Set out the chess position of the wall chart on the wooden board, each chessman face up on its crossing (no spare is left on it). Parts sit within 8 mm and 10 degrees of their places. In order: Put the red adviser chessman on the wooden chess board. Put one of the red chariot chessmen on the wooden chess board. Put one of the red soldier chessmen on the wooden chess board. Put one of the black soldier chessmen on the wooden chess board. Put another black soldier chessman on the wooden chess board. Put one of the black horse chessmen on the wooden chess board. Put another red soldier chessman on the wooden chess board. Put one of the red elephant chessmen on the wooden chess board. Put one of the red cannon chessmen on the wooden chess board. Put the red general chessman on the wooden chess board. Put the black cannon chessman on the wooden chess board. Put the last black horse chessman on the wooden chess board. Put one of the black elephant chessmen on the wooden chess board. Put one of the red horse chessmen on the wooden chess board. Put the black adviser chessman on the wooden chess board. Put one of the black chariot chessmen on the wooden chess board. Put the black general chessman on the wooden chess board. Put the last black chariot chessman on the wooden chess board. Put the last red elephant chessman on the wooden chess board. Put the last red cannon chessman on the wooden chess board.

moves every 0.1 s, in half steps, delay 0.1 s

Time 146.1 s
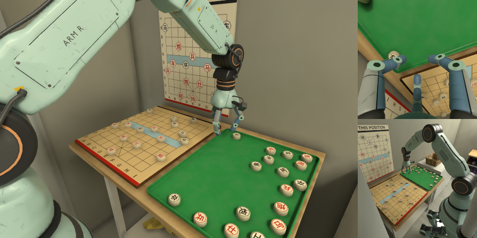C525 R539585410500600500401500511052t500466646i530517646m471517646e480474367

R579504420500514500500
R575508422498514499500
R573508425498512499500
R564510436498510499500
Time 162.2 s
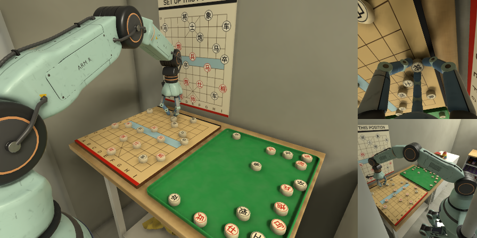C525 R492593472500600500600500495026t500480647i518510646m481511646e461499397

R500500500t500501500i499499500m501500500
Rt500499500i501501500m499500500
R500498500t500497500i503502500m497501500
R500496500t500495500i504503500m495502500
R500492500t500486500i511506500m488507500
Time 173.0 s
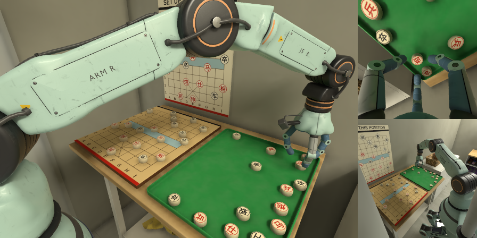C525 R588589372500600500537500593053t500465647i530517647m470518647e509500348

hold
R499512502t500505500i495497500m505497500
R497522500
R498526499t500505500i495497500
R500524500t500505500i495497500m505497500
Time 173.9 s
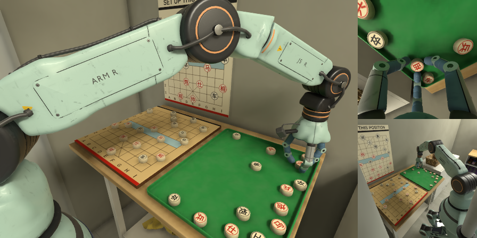C525 R588595372500600500537500593034t500475647i521512647m478513647e510502349

Rt500505500i495497500m505497500
Rt500505500i499500500m501499500
Rt500503498i495497497m505497497
Rt500504497i493496496m507496496
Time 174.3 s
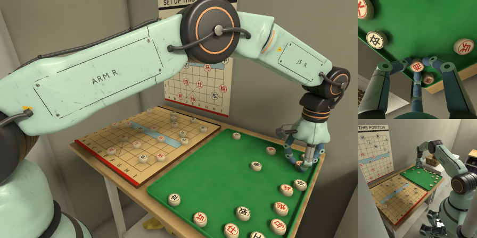C525 R588595372500600500537500593027t500479647i518510648m481511648e510502349

R500494500
R500486500
R500474500t500504499m506497498
R500468500
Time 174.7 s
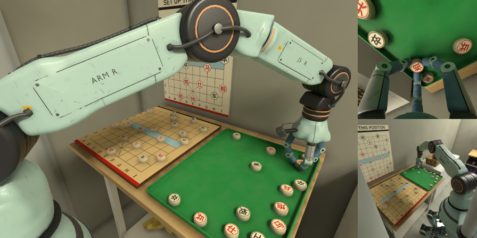C525 R588594372500600500537500593026t500479646i518510647m482510646e509502349

R500478500
hold
hold
R500500500
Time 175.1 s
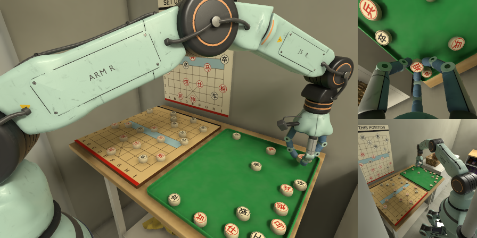C525 R588590372500600500537500593026t500479646i518510647m482510647e509499349

hold
R489492501498496499500
R475486506498492499500
R452484512500486500500
R429486518500480500500
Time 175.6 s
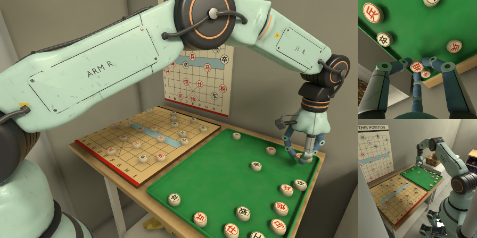C525 R585588372501600500535500594026t500479646i518510647m482510647e507495349

R410488523500472500500
R395488526500468500500
R386490527500464500500
R382492526499464502500
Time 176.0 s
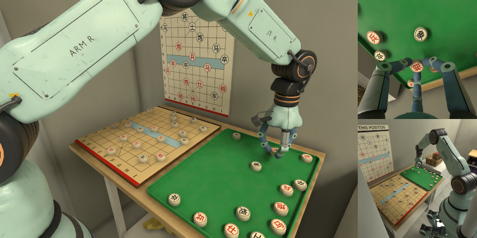C525 R567585377501600500516500599026t500479646i518510647m482510647e495479352

R379496526500464503500
R382500529500464503500
R382500529499464502500
R379500529499462502500
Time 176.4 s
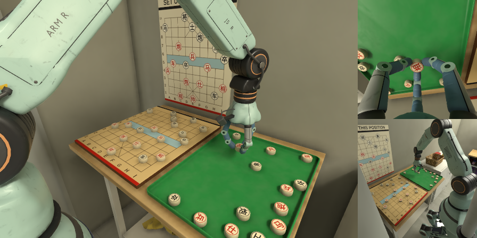C525 R541584383501600501488500599026t500479646i518510647m482510647e481465354

R381500527499462502500
R381500527500464503500
R381498527500464503500
R381498527499464502500
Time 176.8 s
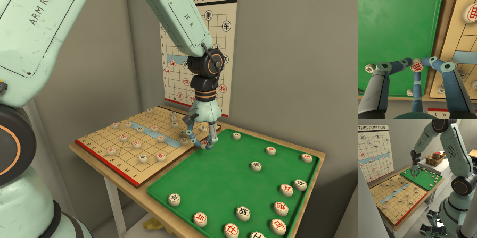C525 R515585389501600500461500592026t500479646i518510647m482510647e467457356

R381500527500464500500
R382500529502464501500
R382500529500462503500
R379500529500462503500
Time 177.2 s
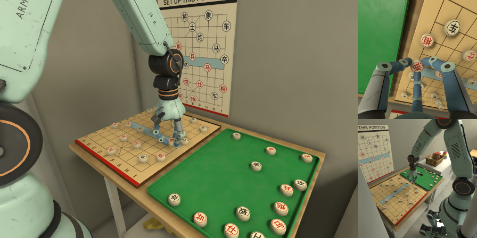C525 R489584396502600500437501578026t500479646i518510647m482510647e455452356

R382500529500464503500
R382500529500464503500
R381502530500464503500i494498498
R379506529499464502500
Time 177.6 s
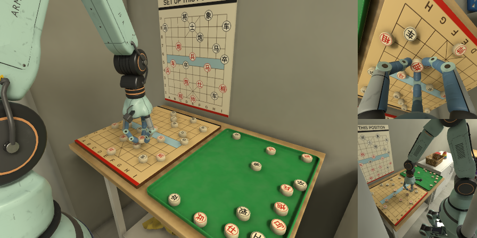C525 R463584402501600500418500557026t500479646i518510647m482510647e446449356

R385508528500464500500
R392508526502466501500
R404510523500470503500
R423512520500476503500
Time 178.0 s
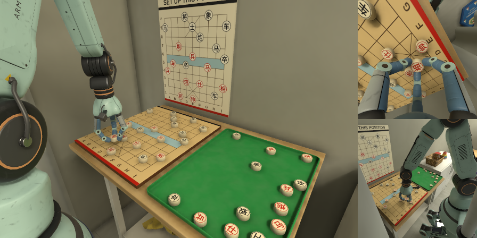C525 R437586408501600500405501533026t500479646i518510647m481510647e438450360

R443514516500484503500
R467516509500490503500
R485520506
R496526502500498500500
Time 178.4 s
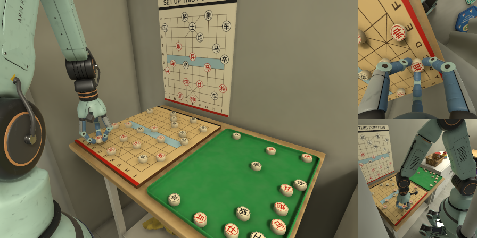C525 R425589411500600500402500520026t500479646i518510647m481510647e433453366

R500522500
R500514500
R500506500
Ri494497497m507498497
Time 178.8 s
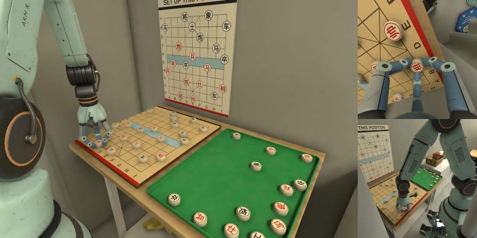C525 R424593412500600500402500519026t500479646i518510647m481510647e433455369

hold
hold
Rt500502499i497498499m503499499
R500498500t500499500i499500500m499500500
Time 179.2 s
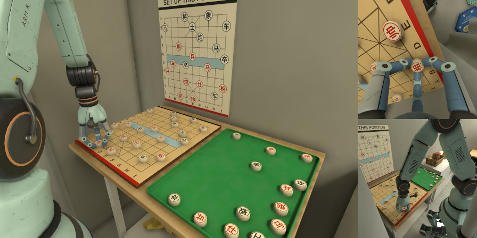C525 R424593412500600500402500519026t500479646i518510647m482511647e433455369

Rt500498500i502501500m498501500
R500498500t500496500i503502500m496502500
R500496500t500489500i510506500m491505500
R500490500t500489500i511507500m490506500
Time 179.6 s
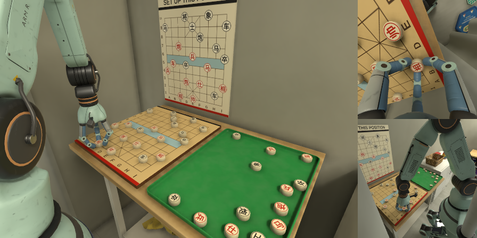C525 R424593412500600500402500519030t500477646i520511647m480512647e433455369

R500482500
R503476500i504503500m496502500
R509478495500504500500
R523484488500510500500
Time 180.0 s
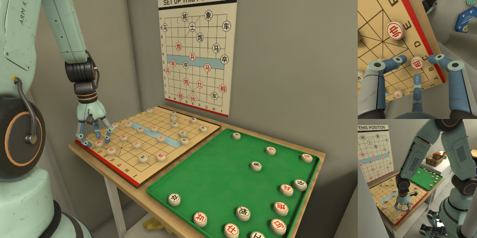C525 R424590411500600500402500519052t500466646i530517647m470517647e433453366

R543488475500518500500
R559488465500524500500
R576488456500530500500
R591490447500536500500
